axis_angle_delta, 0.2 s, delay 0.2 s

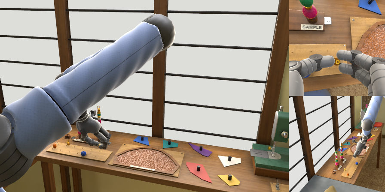R 660 -217 860, 38 -21 -90, -14 -98 17, 5, tips 0 -16 159, 15 8 159, -15 15 161. Camera -345 -691 1493, 91 24 -33, 25 -97 1

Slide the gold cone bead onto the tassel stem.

position: 2.7 4.2 7.1; rotation: -0.06 0.01 1.00 9.1; gripper: 0.1; thumb: 0.0 0.3 -0.1; index: 0.0 0.0 0.0; middle: 0.0 -0.4 -0.2
